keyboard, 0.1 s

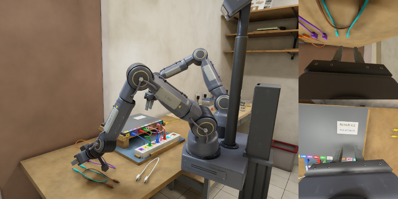R 3 337 1300, -21 97 15, 57 0 82, 36. L -327 476 816, -70 58 41, -51 0 -86, 35. Base. Camera 543, 0 21 98, 100 -2 0

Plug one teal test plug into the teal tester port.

L> a2 f12 w2 x10
